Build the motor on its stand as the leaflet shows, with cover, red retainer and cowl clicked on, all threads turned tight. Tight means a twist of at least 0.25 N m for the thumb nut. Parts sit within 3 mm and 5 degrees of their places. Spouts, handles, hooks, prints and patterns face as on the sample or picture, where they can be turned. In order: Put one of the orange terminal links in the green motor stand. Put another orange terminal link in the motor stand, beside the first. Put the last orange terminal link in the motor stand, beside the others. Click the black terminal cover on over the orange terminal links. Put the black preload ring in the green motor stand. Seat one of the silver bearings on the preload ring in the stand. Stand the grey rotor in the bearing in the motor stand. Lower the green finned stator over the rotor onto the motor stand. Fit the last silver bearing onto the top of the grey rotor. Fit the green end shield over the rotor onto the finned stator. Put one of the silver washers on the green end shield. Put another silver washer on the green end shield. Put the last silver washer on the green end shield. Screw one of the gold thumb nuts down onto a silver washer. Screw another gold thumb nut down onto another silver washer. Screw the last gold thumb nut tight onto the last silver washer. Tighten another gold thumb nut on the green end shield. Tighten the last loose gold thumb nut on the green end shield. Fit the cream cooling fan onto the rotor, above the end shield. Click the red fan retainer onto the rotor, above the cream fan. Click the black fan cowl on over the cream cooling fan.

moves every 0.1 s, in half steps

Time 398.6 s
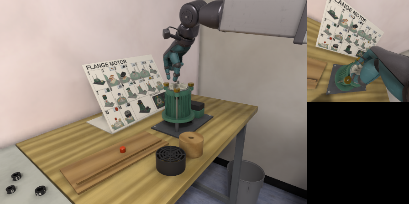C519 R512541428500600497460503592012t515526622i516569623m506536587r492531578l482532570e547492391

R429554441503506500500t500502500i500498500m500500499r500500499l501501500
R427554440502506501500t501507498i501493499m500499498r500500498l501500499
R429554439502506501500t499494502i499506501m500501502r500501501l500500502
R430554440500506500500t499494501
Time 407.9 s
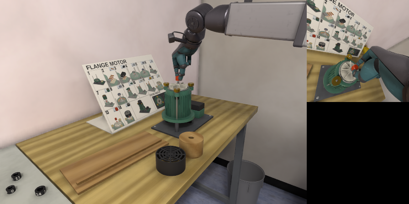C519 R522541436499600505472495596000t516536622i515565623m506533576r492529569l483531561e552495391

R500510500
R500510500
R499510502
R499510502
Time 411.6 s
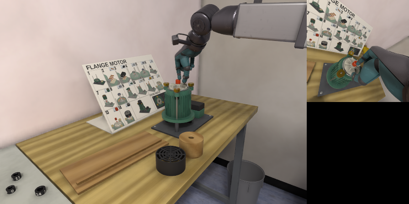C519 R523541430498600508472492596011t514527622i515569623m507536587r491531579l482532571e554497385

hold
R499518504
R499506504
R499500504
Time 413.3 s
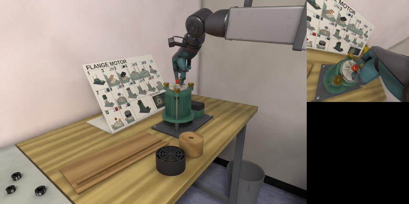C519 R522544436499600505472495596007t515530622i515567623m507536587r491531578l482532571e552497391

Rt500504500i500496500
Rt500504500i500501500
Rt500504500i500501500
Rt500504500
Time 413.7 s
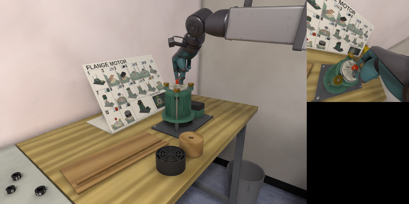C519 R522544436499600505472495596002t515535622i515568623m507536587r491531578l482532571e552497391

Rt500503500
Rt500503500i500501500
R500502503t500501499i500499500
Rt501505498i501494499m500499497r500500497l501500498
Rt501504498i501495499m500498496r500499496l502499497
Rm500498496r500499496l502499496
R499498502t500504499m500498496r500499496l501499496
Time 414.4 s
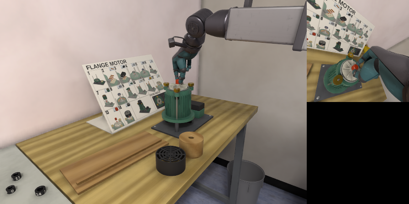C519 R522544436499600505472495596000t515536621i516566622m507535583r491530576l483531567e552498391

R500496500m500498496r500499496l501500497
R500496500t500505499i500496500m500499496r500499496l501500498
Rt501505498m500499496r500499496l501500498
R499498502r500499496l501500498
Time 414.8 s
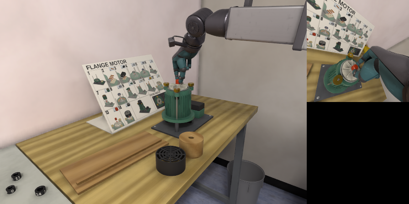C519 R522544436499600505472495596000t515537622i515566623m507533579r492529572l483530563e552497391

Rt501506498i501494499m500500497
Rt501508498i501493499m500500497r500500497l501501499
Rt501509497i501492499m500500497r500500497l501501498
Rt501510496i501491498m500500496r500500496
Rt501511496i501490498r500500496l500500498
R500498500t501512496i501489498m500500497r500500496l500500498
Ri502489498r500500496
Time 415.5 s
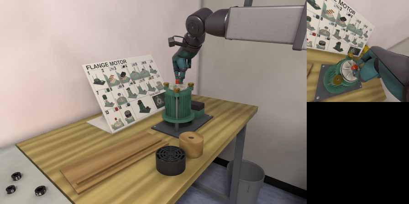C519 R522543436499600505472495596000t515537622i515566623m507533572r492529565l483531558e552497391

Rm500499498
R499498502
hold
R499500502t501509496i501491498l501500500
Rt500503499i500497500r500500499l501500500
Rt500499500i500501500r500500501l500500501
Rr500500501l500500501
Ri500501500r499500500
Rt500499500i500501500r500500499
Rt500497500i500503500
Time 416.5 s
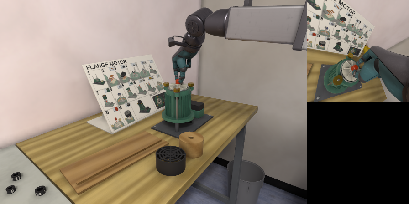C519 R522543436499600505472495596000t515535622i515568623m507532570r492529565l483531557e552497391

Rt501492500i500505500m500500503r500500503l500500503
Ri500504500m500502511r499501505l500500504
Rt500495500i499501500m500502508r499501505l500501509
Ri500499500l500500505
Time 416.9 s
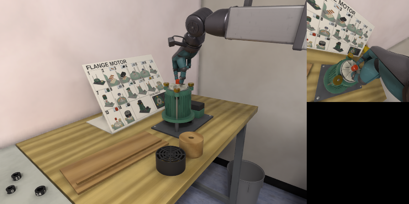C519 R522543436499600505472495596010t515527622i515571623m507534579r492530571l482531563e552497391

Ri500497500m499501506r500501503l500500506
Rr500501503l500501506
Rm500501505r500501503
Rm500501503r500501503
R500498500m500501502r500500502l501501502
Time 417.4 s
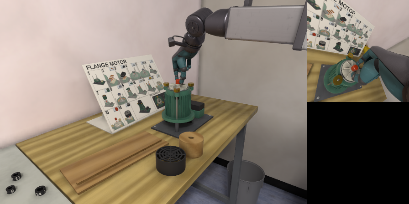C519 R522543436499600505472495596010t515527622i515569623m506535585r492531576l482532569e552497391

R500490500m500502502r500500502
R500480503m500501501
R500474503
R499476502l500500501
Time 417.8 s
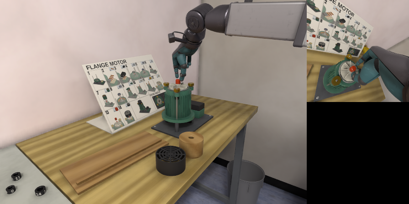C519 R522540436499600505472495596011t515527622i515569623m506536587r492531578l482532570e552494391

R499484502
hold
hold
hold
Rt500497500i499504500m500501501
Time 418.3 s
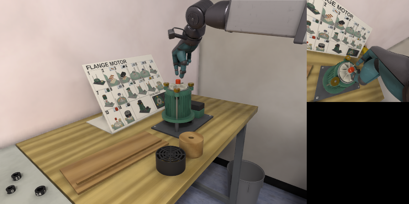C519 R522538436499600505472495596011t515527622i515569623m506536587r492531578l482532571e552492391

Rt499483503i499521498m499509511r499502504l500501502
Rt499462500i502543490m497537527r496521527l498506514
Rt500449489i503551480m496571523r493559536l491536531
Rt500456482i505539479m497580504r496584520l487574518
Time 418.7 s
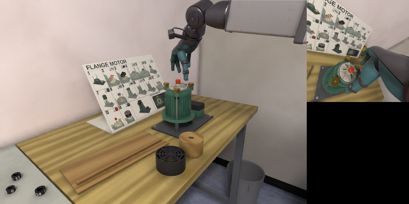C519 R522538436499600505472495596093t514481619i517618610m503590616r486570613l476553597e552492391

Rt500473483i505519486m501552493r499572497l488578493
Rt501489490i504507493m502523492r503540488l495554476
Rt501496495m501511494r502516491
Rr501509493l501508491
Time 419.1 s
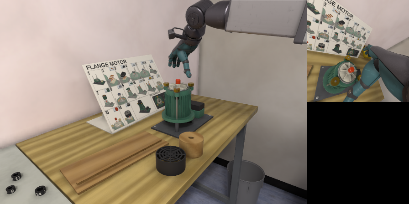C519 R522538436499600505472495596093t515463605i521630599m504630605r488628603l468622579e552492391

R496502495t500502501i500495505m500497503r500498502l503496505
R491504486498498499500t500507504i500491508m500490508r500492507l503492509
R479506469498494499500t500509508i500489510m500488510r500489509l503490511
R463510449497490500500t500510509i500489509m500489509r500490508l501491509
